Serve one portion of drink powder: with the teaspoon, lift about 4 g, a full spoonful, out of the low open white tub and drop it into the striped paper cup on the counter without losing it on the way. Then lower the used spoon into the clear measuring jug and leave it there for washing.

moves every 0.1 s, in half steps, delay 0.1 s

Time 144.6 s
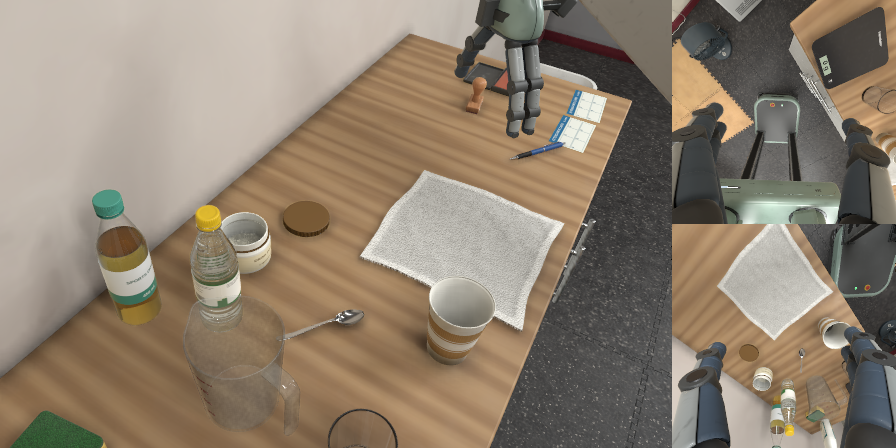C544 R556594416500600500535500406126t500425646i512574647m488574647e571543398 L537593240500600500465500594126t500575645i512426647m488426647e560543239

R500498497 L500498497
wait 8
R499498498500502500500t500501500i500499500m500499500
R491506492500514500500t500512500i500488500m500488500
R480516485500528500500
R474522480500538500500t500510499i500490499m500490499
R470524478500544500500t500507499i500490499m500490499
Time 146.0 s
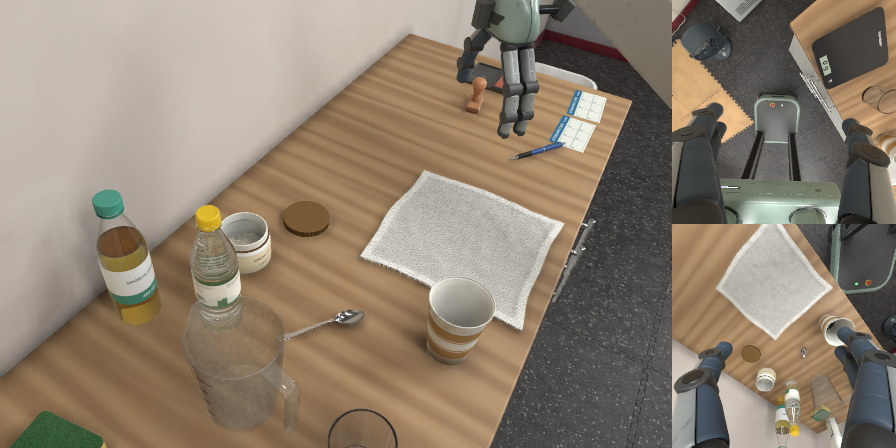C544 R555595415500600500528500404112t500435646i512564647m488564647e570544397 L537593240500600500465500594126t500575645i512426647m488426647e560543239

R469526477500544500500t500506500i500489500m500489500
R469526477500546500500t500506500i500488500m500488500
R470526478500544500500t500506500i500488498m500488498
R470526478500546500500t500507500i500488494m500488494
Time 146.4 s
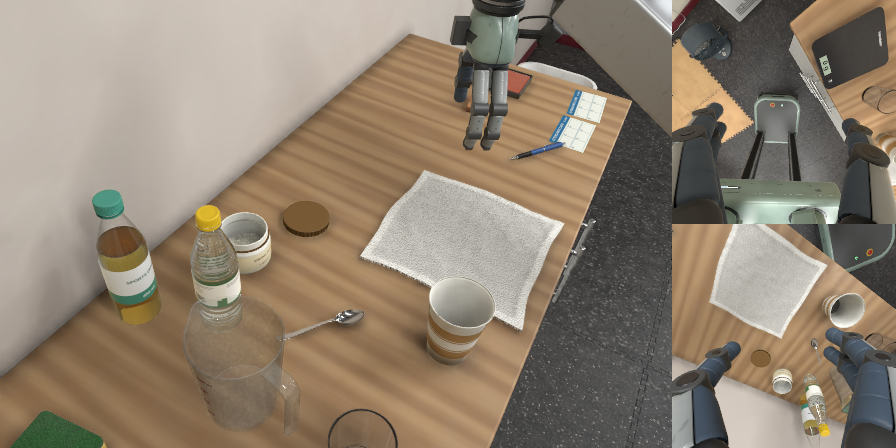C544 R549600411500600500501500400092t500443646i512551647m488551647e565548394 L537593240500600500465500594126t500575645i512426647m488426647e560543239

R470526478500546500500t500508500i500487488m500487488
R468526477501544502500t500509499i500487486m500487486
R468526477501544502500t500509495i500489490m500489490
R470526478500544500500t500509491i500490495m500490495
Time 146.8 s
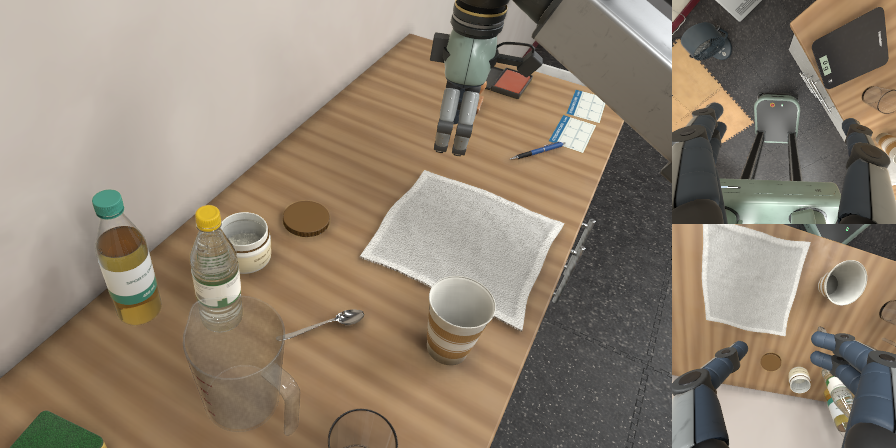C544 R544605408500600500473500404065t500452645i512534635m488534635e561553391 L537593240500600500465500594126t500575645i512426647m488426647e560543239

R470526478500546500500t500510489i500491499m500491499
R468526479500546500500t500512489i500489500m500489500
R469526477500546500500t500510492i500495500m500495500
R469526477500544500500t500508496i500495500m500495500
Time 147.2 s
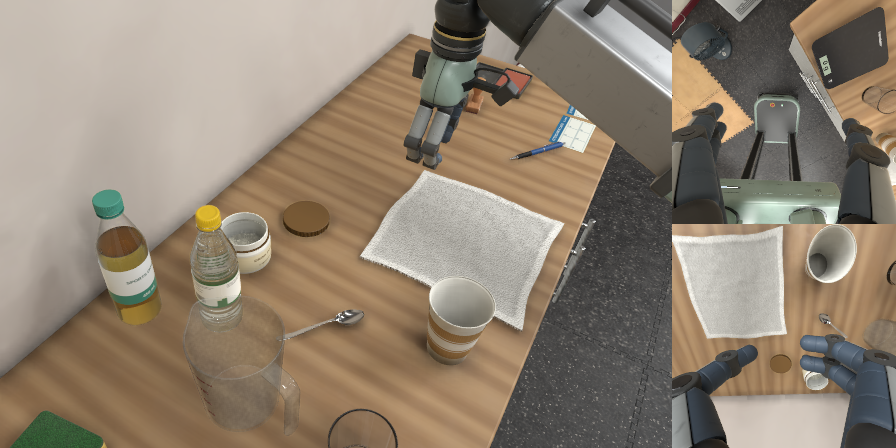C544 R538611404500600500447500415039t500466634i512522631m488522631e556557388 L537593240500600500465500594126t500575645i512426647m488426647e560543239

R470526478500544500500t500506499i500497500m500497500
R470526478501544502500t500505500
R470526478500546500500t500507500
R470526478500546500500t500506500
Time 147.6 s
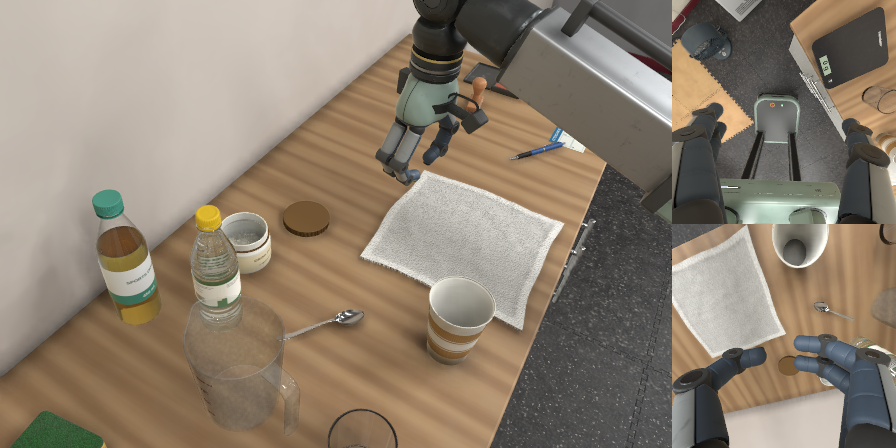C544 R532616400500600500425500434026t500475630i512517631m488517631e551561385 L537593240500600500465500594126t500575645i512426647m488426647e560543239

R470526478500546500500t500505500
R470526478501544502500t500501499i500499499m500499499
R469524477501544502500t500503498i500496498m500496498
R469524477500546500500t500501499i500498499m500498499
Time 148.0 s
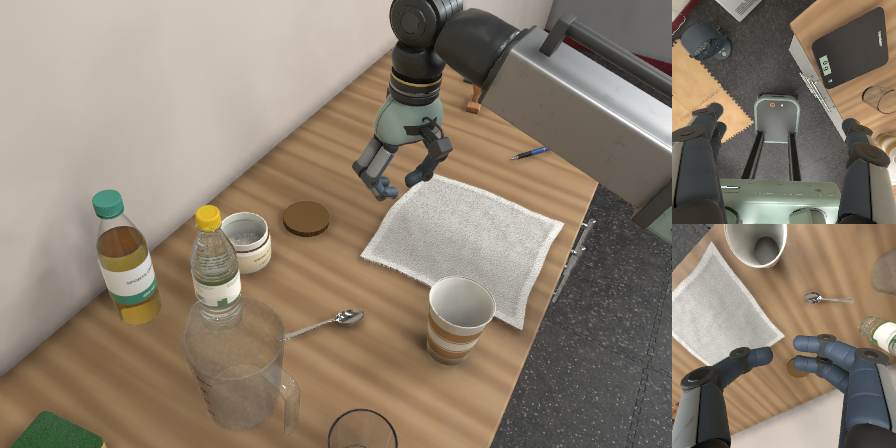C544 R527621396500600500409500458019t500481630i512517631m488517631e546566382 L537593240500600500465500594126t500575645i512426647m488426647e560543239

R470526478500546500500t500504499i500497499m500497499
R470528478500546500500t500501501i500502501m500502501
R470526478500544500500t500500501
R470526478500544500500
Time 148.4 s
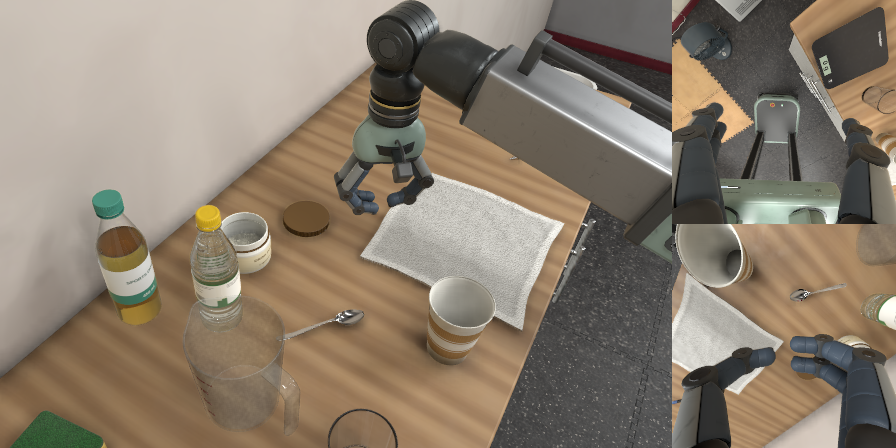C544 R521626393501600500401501485014t500483628i512514629m488514629e541570379 L537593240500600500465500594126t500575645i512426647m488426647e560543239

R470526478501544502500
R470526478501544502500
R471524480500542500500
R474522480498538501500
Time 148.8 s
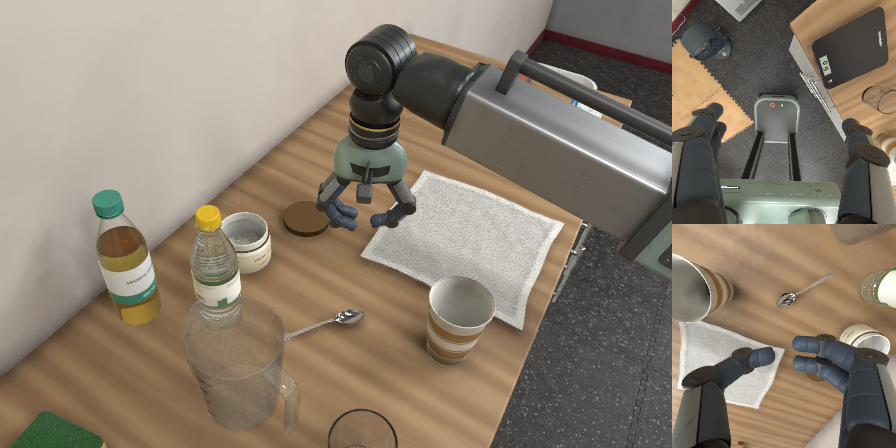C544 R515631389500600501401500513017t500482629i512516630m488516630e536574376 L537593240500600500465500594126t500575645i512426647m488426647e560543239

R483514488498526501500
R492506493
R498500497500504500500
R500498497
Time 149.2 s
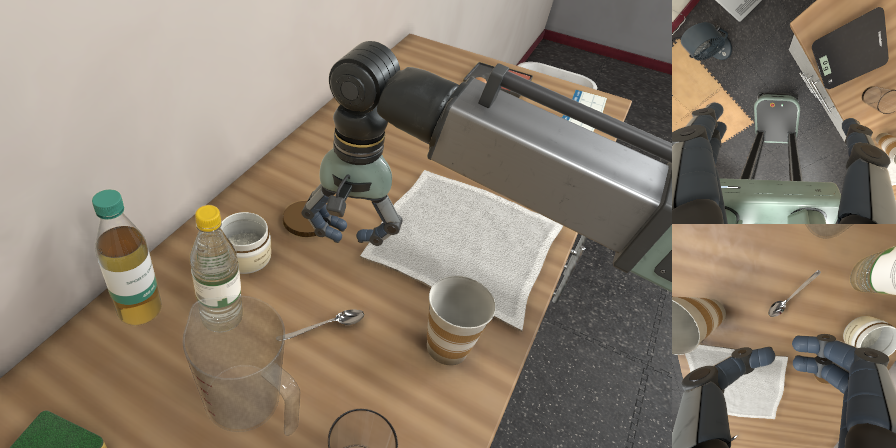C544 R512635387500600500405500530017t500482629i512516630m488516630e533577374 L537593240500600500465500594126t500575645i512426647m488426647e560543239

hold
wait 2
R502496499
R502494499
hold
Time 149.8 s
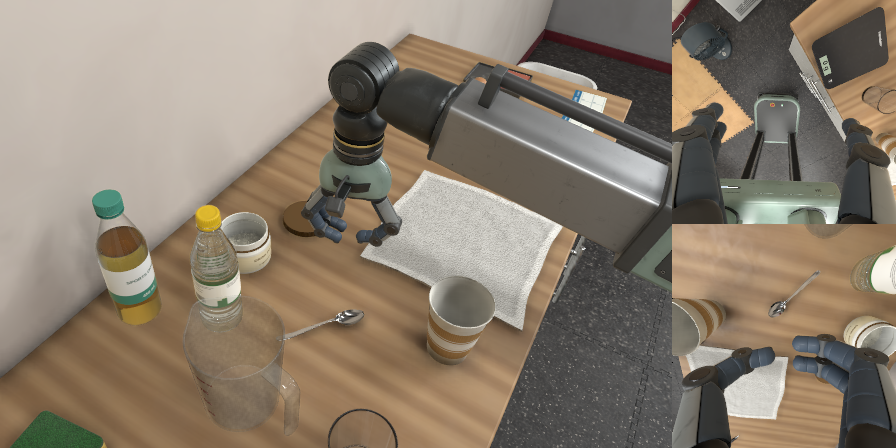C544 R512635387500600500405500531017t500482629i512516630m488516630e533577374 L537593240500600500465500594126t500575645i512426647m488426647e560543239

R500496497
hold
hold
R494506492500512500500
R484514487501526502500
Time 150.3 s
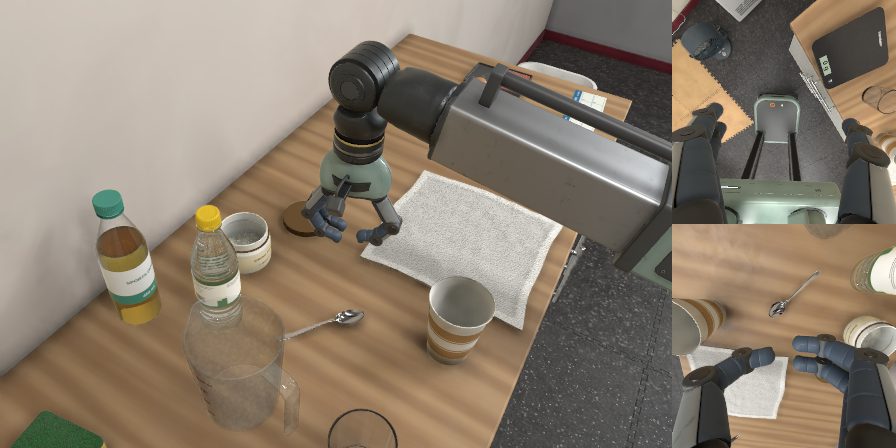C544 R512634386500600500405500531017t500482629i512516630m488516630e533576374 L537593240500600500465500594126t500575645i512426647m488426647e560543239

R475520482501536502500
R471522480500540500500
R473524478500542500500
R473524478500542500500
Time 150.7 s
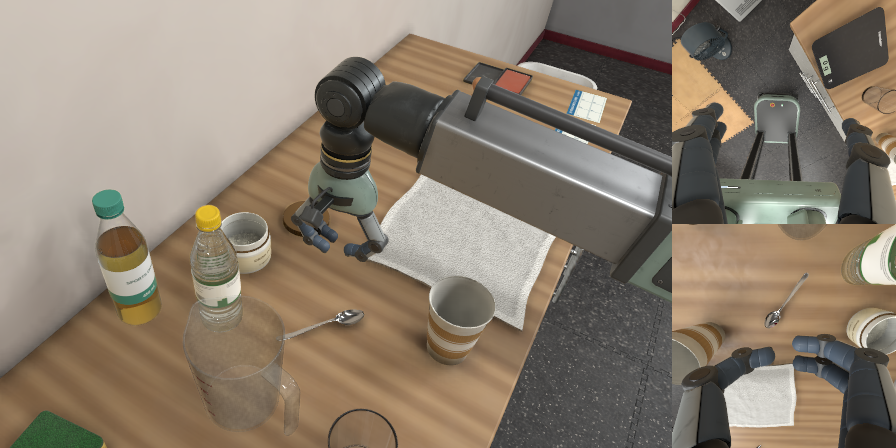C544 R507638384500600500414500551017t500482629i512516630m488516630e530579372 L537593240500600500465500594126t500575645i512426647m488426647e560543239

R473524478500540500500
R471524480500540500500
R474524480500542500500
R473524478500542500500
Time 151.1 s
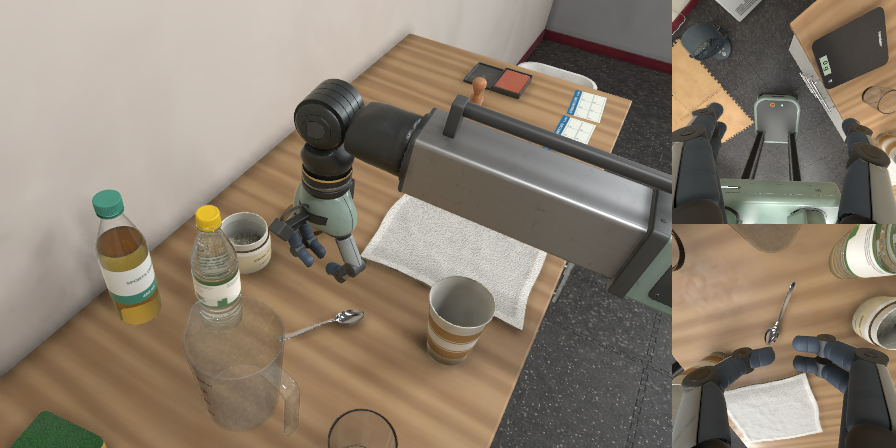C544 R502643380500600500430500572017t500482629i512516630m488516630e525583369 L537593240500600500465500594126t500575645i512426647m488426647e560543239

R473528478500542500500
R471532480501540502500
R474538480501540502500
R475544482500538500500
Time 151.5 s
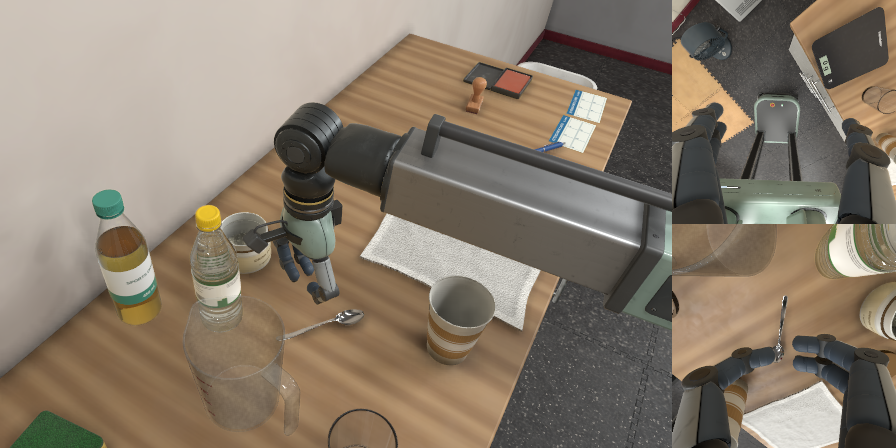C544 R497649376500600500451500587017t500482629i512516630m488516630e520588366 L537593240500600500465500594126t500575645i512426647m488426647e560543239

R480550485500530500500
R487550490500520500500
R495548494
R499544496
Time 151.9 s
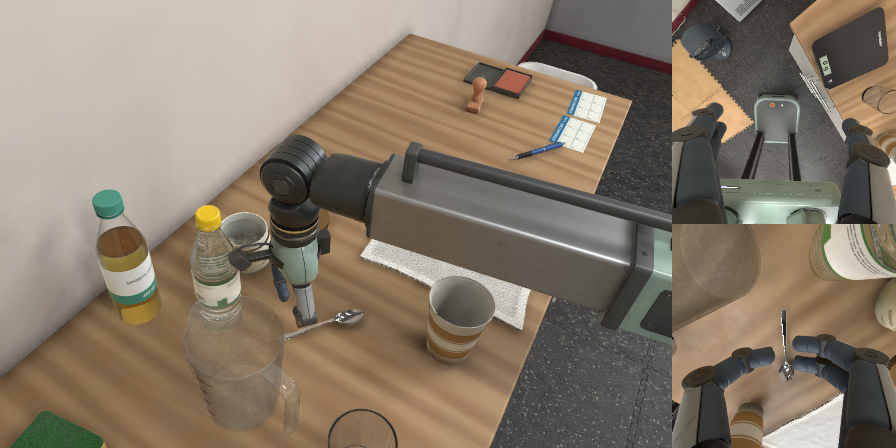C544 R494658374501600500467500594017t500482629i512516630m488516630e517595364 L537594240500600500465500594126t500575645i512426647m488426647e560543239

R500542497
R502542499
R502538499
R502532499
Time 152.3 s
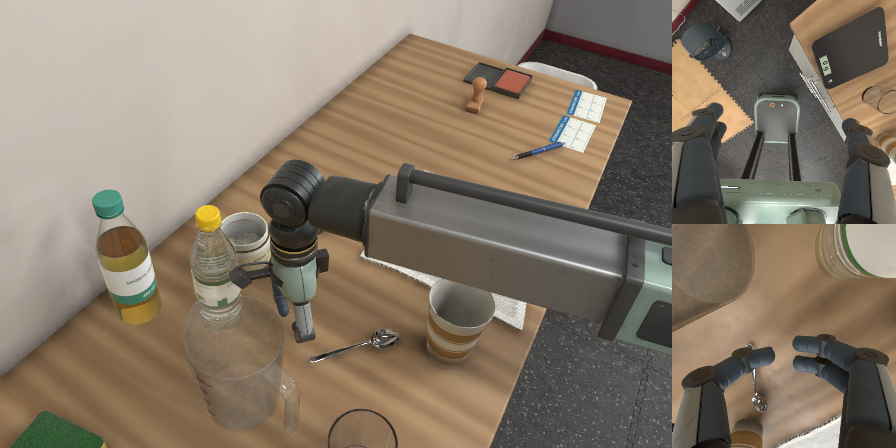C544 R493666374500600500468500595017t500482629i512516630m488516630e516602364 L537593240500600500465500594126t500575645i512426647m488426647e560543239

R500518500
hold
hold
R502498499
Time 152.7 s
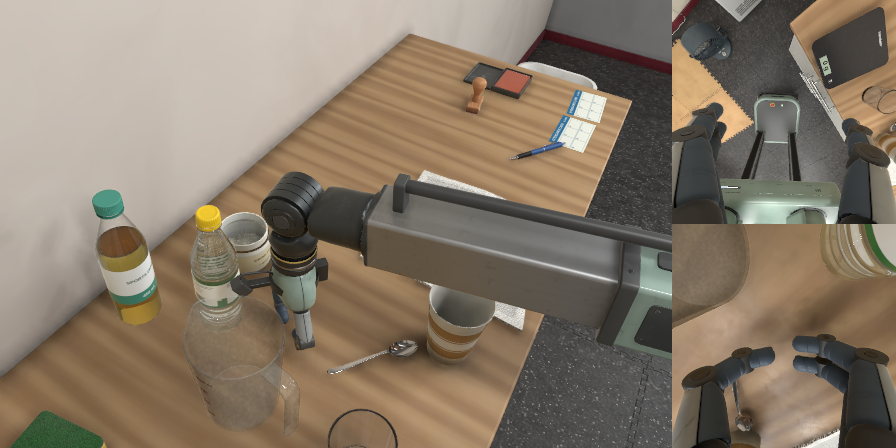C544 R493670374500600500467500595017t500482629i512516630m488516630e516606364 L537593240500600500465500594126t500575645i512426647m488426647e560543239

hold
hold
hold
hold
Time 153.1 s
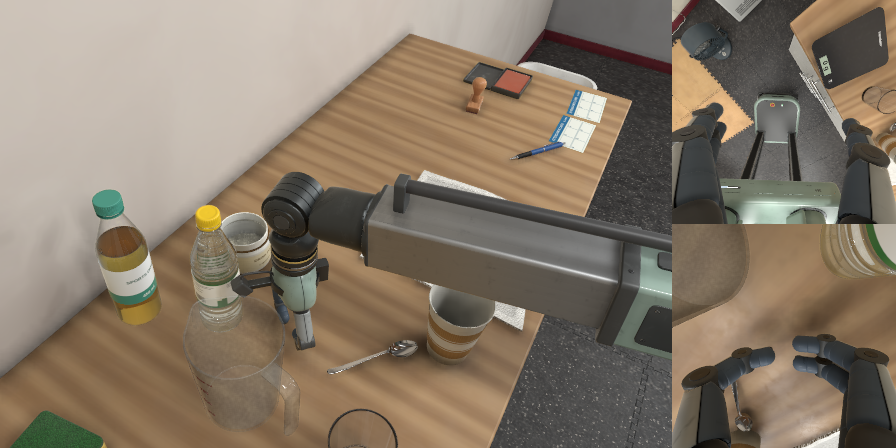C544 R494670374500600500467500595017t500482629i512516630m488516630e516606364 L537593240500600500465500594126t500575645i512426647m488426647e560543239

hold
R514492499
R530488499
R547486495
R557486485
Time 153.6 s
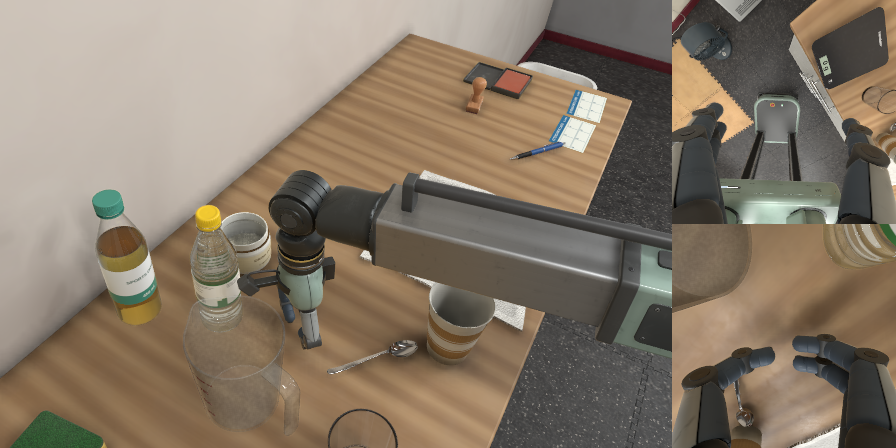C544 R497669374500600500467500595017t500482629i512516630m488516630e519606364 L537594240500600500465500594126t500575645i512426647m488426647e560543239

R559490471
R556494461
R549498453
R544502452
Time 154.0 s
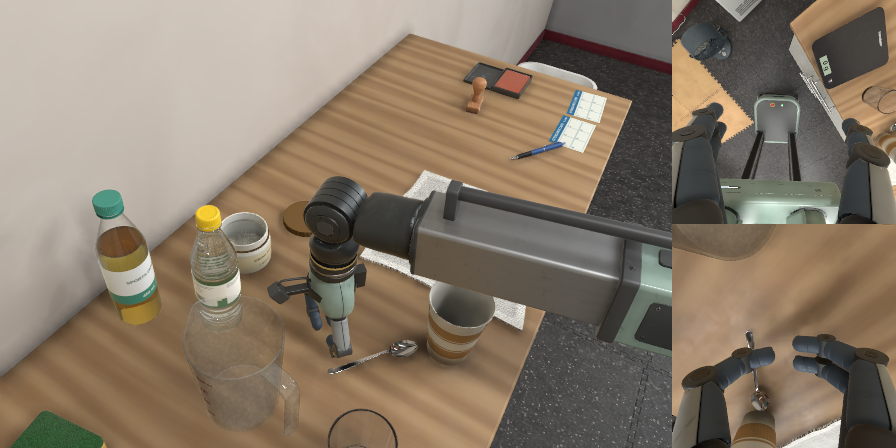C544 R507668369500600500467500595017t500482629i512516630m488516630e529604360 L537593240500600500465500594126t500575645i512426647m488426647e560543239

R535506454
R527512460
R517514473
R506516485
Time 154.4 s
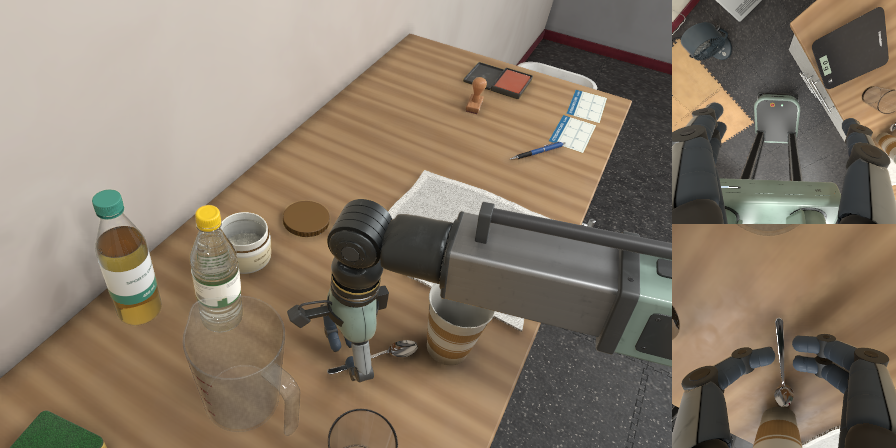C544 R513669361500600500467500595017t500482629i512516630m488516630e536605353 L537593240500600500465500594126t500575645i512426647m488426647e560543239

hold
hold
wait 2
R500500500501500502500
R499502498504500502500
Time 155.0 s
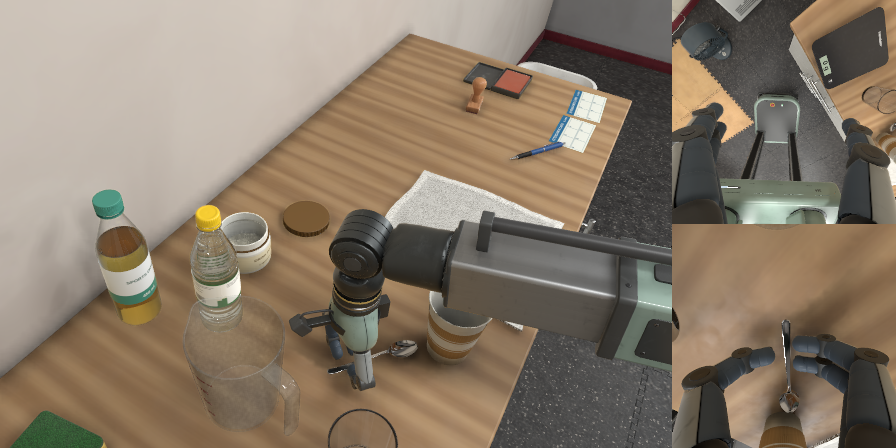C544 R513671360500600500467500595017t500482629i512516630m488516630e536607351 L537593240500600500465500594126t500575645i512426647m488426647e560543239

R497502500507500502500
R497502500507500502500
R498504501
R498506501
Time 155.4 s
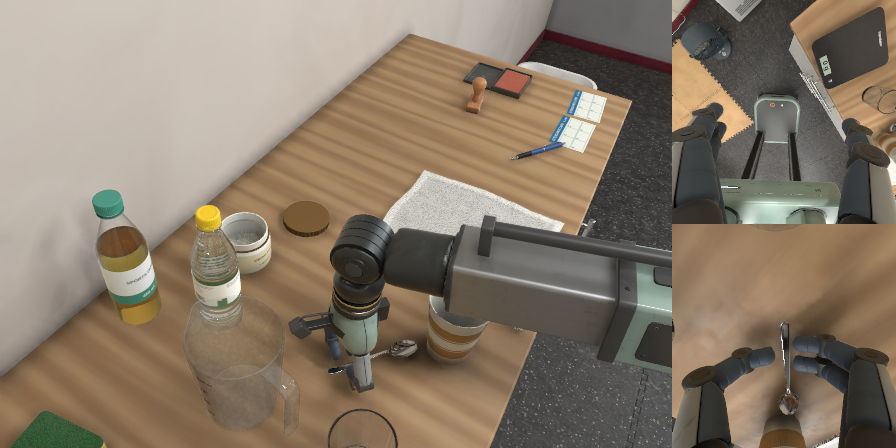C544 R513672360499600503467497595017t500482629i512516630m488516630e537608350 L537593240500600500465500594126t500575645i512426647m488426647e560543239

R499508498
R499508498
R502506499
R500506500
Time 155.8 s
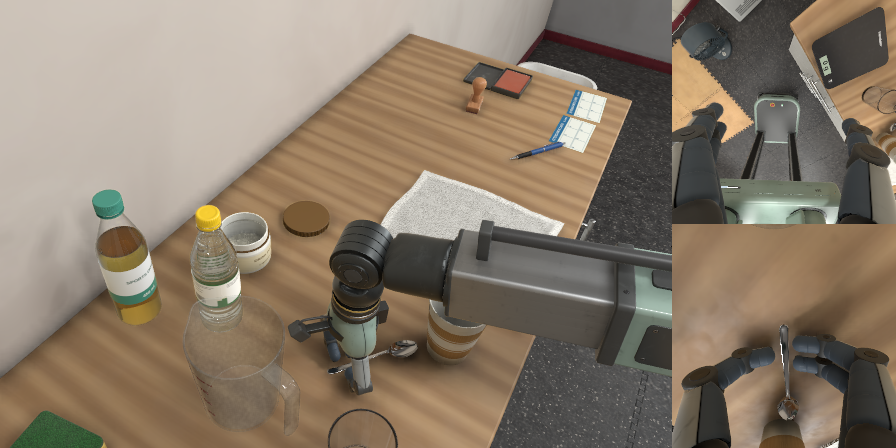C544 R512674361499600504468496594017t500482629i512516630m488516630e537609350 L537593240500600500465500594126t500575645i512426647m488426647e560543239

R500506500
R500506500
R502506499
R500498500
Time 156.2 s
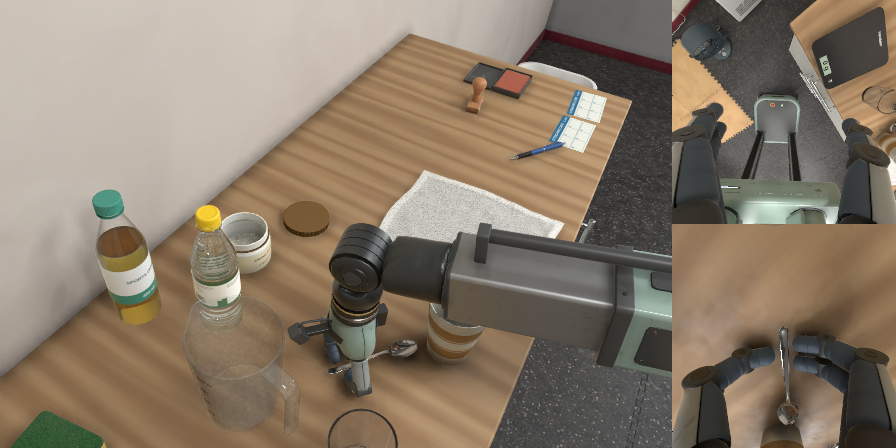C544 R512675361499600504468496594017t500483629i512516630m488516630e536610350 L537593240500600500465500594126t500575645i512426647m488426647e560543239

R500496500
hold
Rt500499501
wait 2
Rt500505501i500495500m500495500
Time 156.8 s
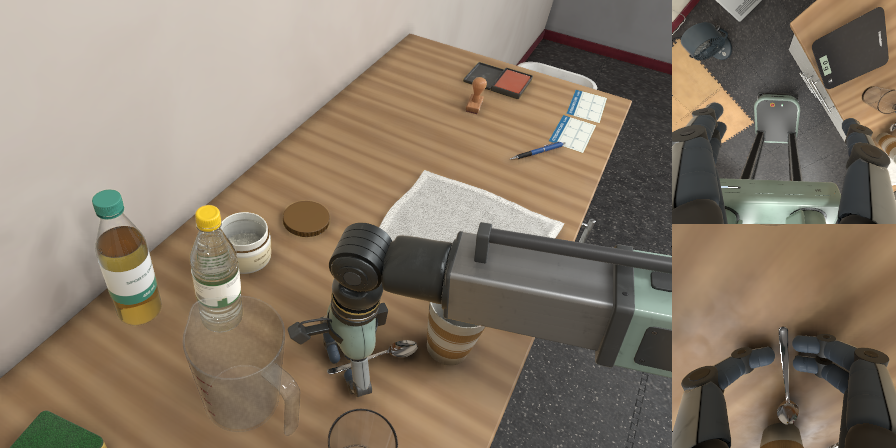C544 R512675361499600504468496595017t500482629i512516630m488516630e536610350 L537593240500600500465500594126t500575645i512426647m488426647e560543239

Rt500505500
R502500499t500505500i500495500m500495500
Rt500504500i500495500m500495500
Ri500495500m500495500
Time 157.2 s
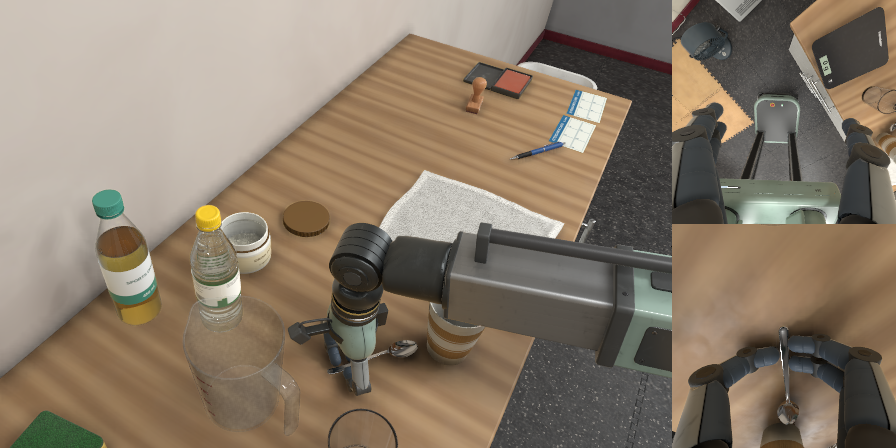C544 R512675361499600504468496595007t500487629i512511630m488511630e537610350 L537593240500600500465500594126t500575645i512426647m488426647e560543239

Rt500503500i500495500m500495500
Rt500498500i500498500m500501500
Rt500502498i500498498m500498498
hold
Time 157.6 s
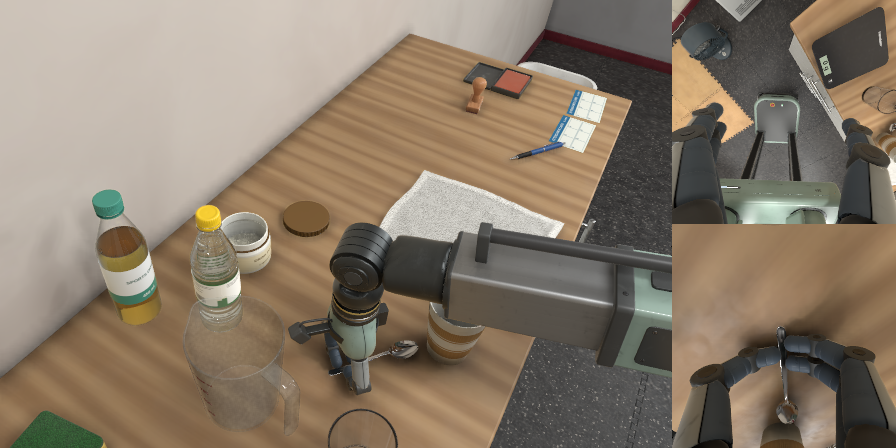C544 R512675361499600504468496595004t500488630i512508631m488509631e537610350 L537593240500600500465500594126t500575645i512426647m488426647e560543239

Rt500503499m500497499
Rt500503499i500497499
hold
hold
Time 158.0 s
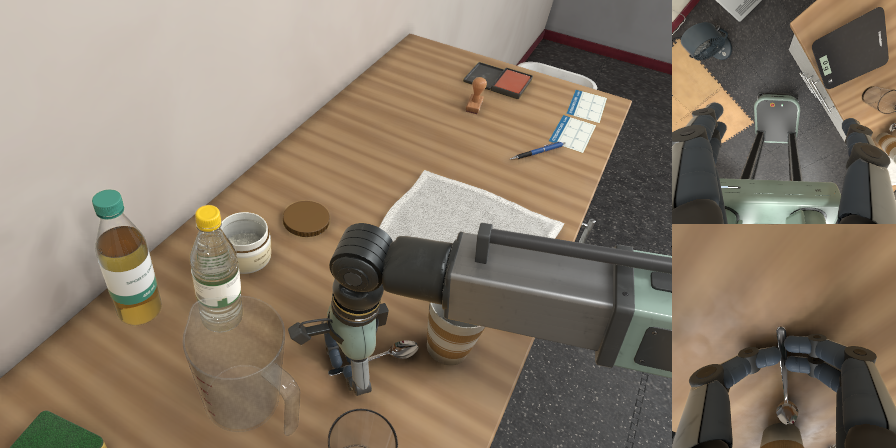C544 R513675361499600504468496595003t500488629i512509631m488509630e537610350 L537593240500600500465500594126t500575645i512426647m488426647e560543239

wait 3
R500494497
R502486499i500497498
R502478499
R502472499t500504498
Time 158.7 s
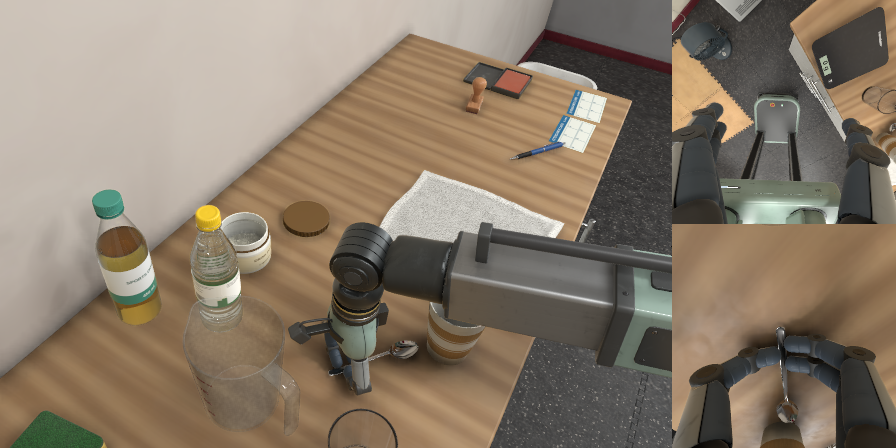C544 R513674361499600504468496595003t500488629i512508631m488508630e537609350 L537594240500600500465500594126t500575645i512426647m488426647e560543239

R499466498
R499466498
R500474500
R502486499
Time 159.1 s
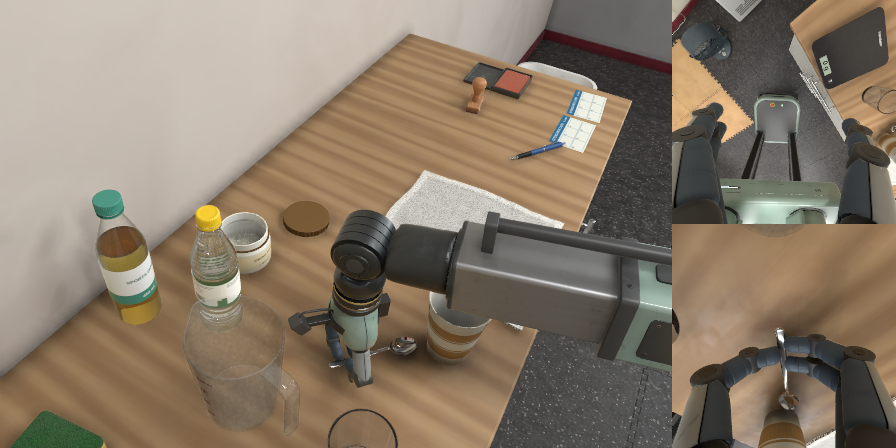C544 R512669361499600504468496595002t500489629i512508630m488508630e537605349 L537593240500600500465500594126t500575645i512426647m488426647e560543239

hold
hold
R499482498
R497464502501502502500
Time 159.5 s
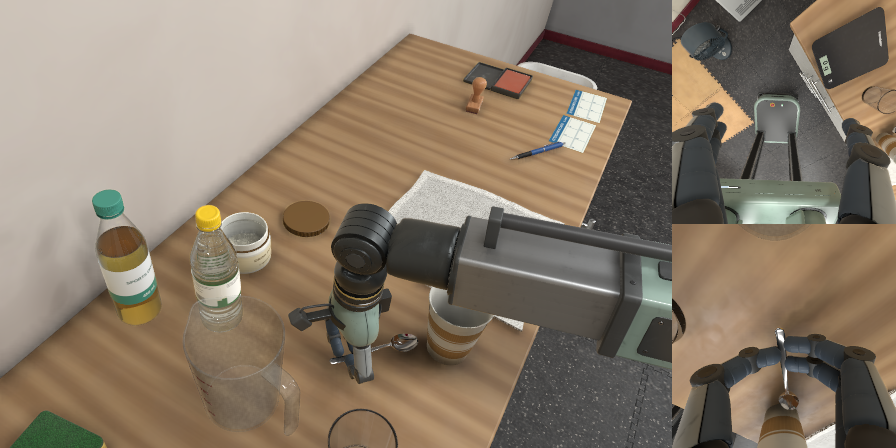C544 R513667361499600504468496595002t500489629i512508630m488508630e537604349 L537593240500600500465500594126t500575645i512426647m488426647e560543239

R490442516499506508500
R481428531495510517500
R471418546493514526500
R464414557491518533500
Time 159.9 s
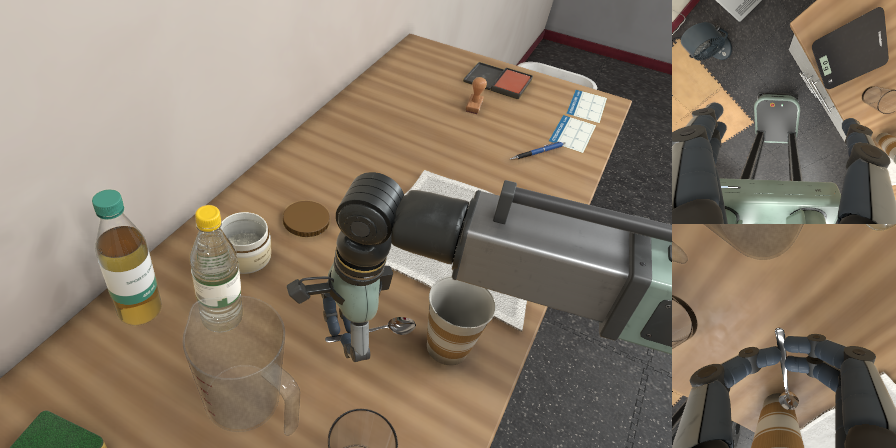C544 R510657364492600502472496596002t500489629i512508630m488508630e538597352 L537593240500600500465500594126t500575645i512426647m488426647e560543239

R461416564492520535500
R460422565492520535500
R456432566493520536500
R450442568493522536500
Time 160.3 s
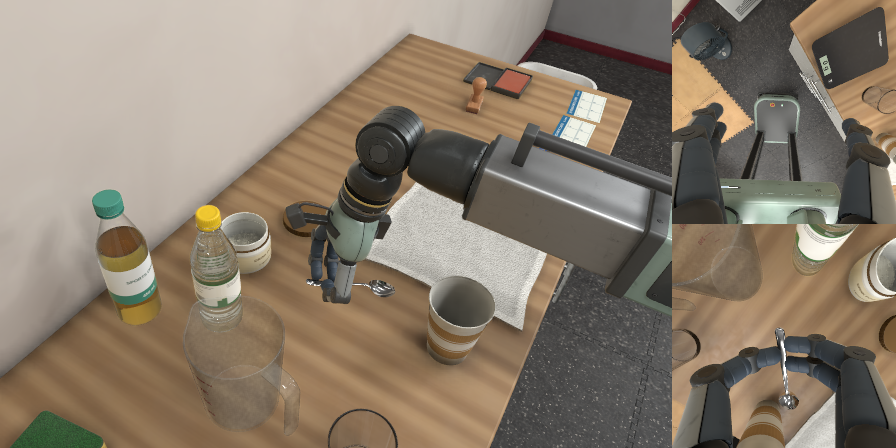C544 R502642375471596499484496599002t500489629i512508630m488508630e541586363 L537593240500600500465500594126t500575645i512426647m488426647e560543239

R445452569493522536500
R442460569493522536500
R440468569496522537500
R437474568496522537500
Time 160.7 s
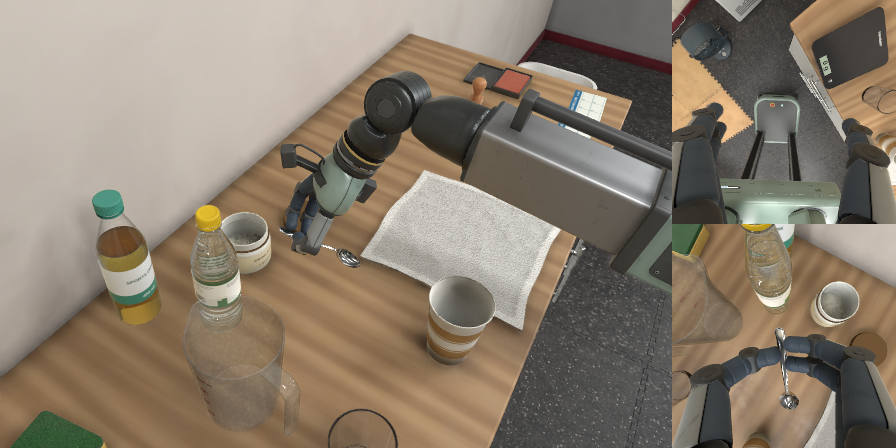C544 R492634388451587500499499600002t500489629i512508630m488508630e543583373 L537593240500600500465500594126t500575645i512426647m488426647e560543239

R435482570499522537500
R434486568499522537500
R436488567500522536500
R437492563503522536500
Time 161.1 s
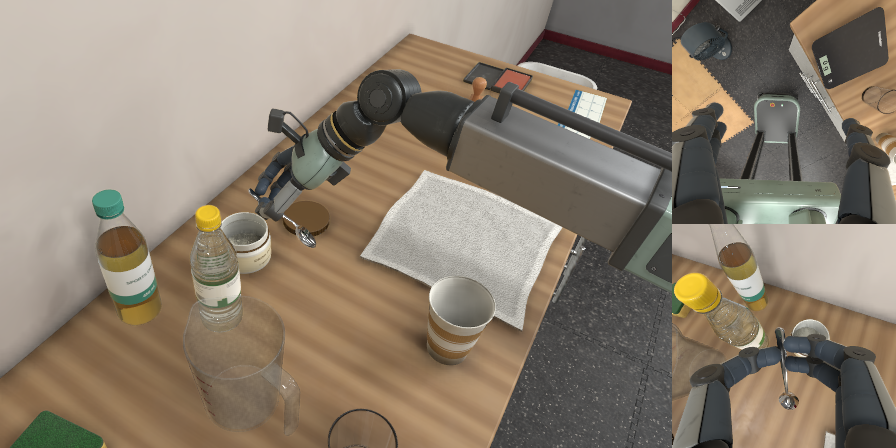C544 R479631401433574507512502599002t500489630i512508630m488508630e541586382 L537593240500600500465500594126t500575645i512426647m488426647e560543239

R436492558504522537500
R438494557506522536500
R443496550506520533500
R450498543507518528500
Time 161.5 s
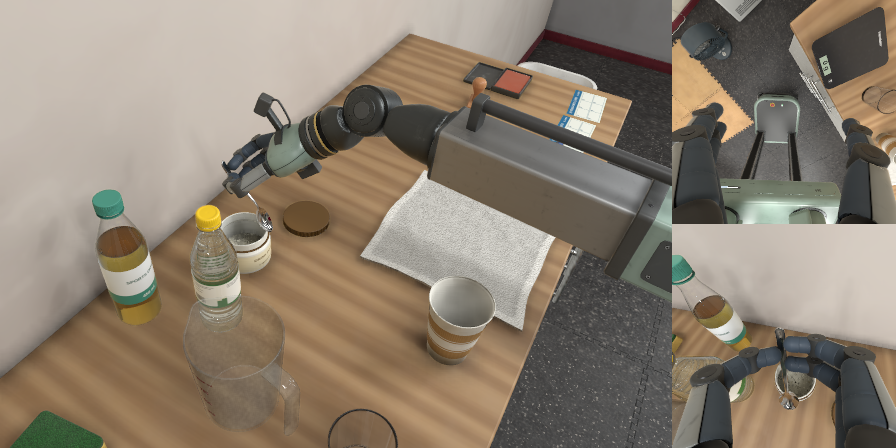C544 R467629413420557518525504597002t500489630i512508630m488508630e537593386 L537593240500600500465500594126t500575645i512426647m488426647e560543239

R462500530505514522500
R475498520505510516500
hold
R496496501
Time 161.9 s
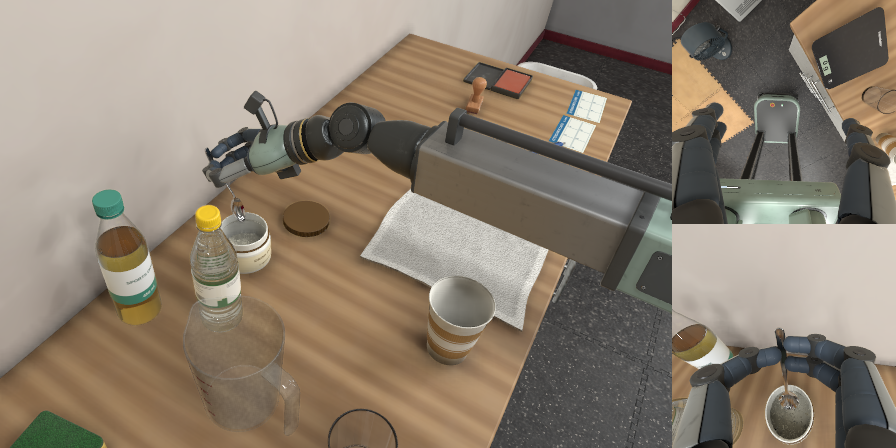C544 R461630419415546527532505595002t500489630i512508630m488508630e533600388 L537593240500600500465500594126t500575645i512426647m488426647e560543239

hold
hold
hold
R503514498502500506500
R503530495503502510500
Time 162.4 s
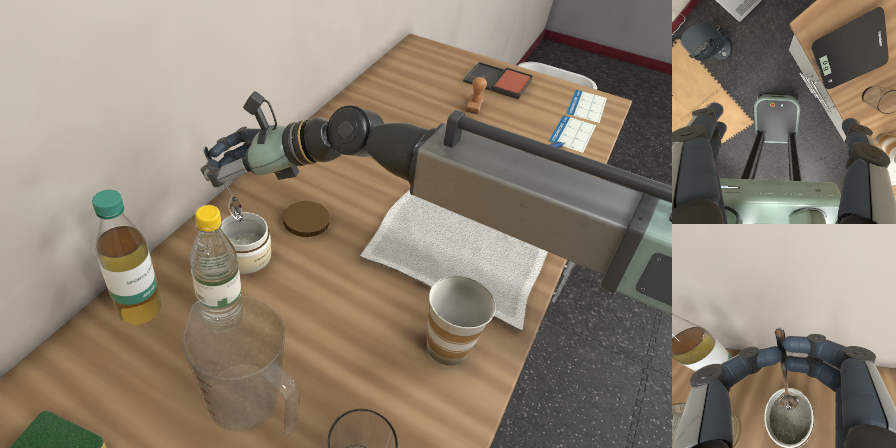C544 R460629419415545527533505594002t500489630i512508630m488508630e533600388 L537593240500600500465500594126t500575645i512426647m488426647e560543239

R505544493506502513500
R505546493506502513500
R506546495504502512500
R503540498503502510500
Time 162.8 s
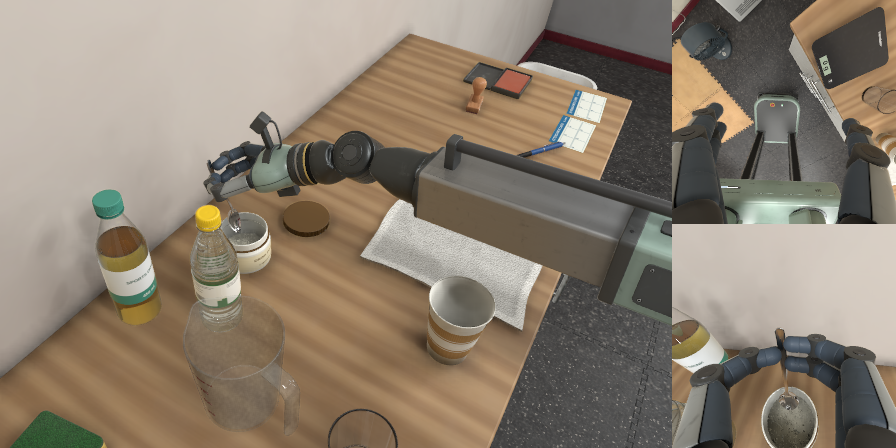C544 R461636418412538529533505594002t500489630i512508630m488508630e535610386 L537593240500600500465500594126t500575645i512426647m488426647e560543239

R499534498
R497530500
R494524499498500494500
R493520501496500485500i500498500
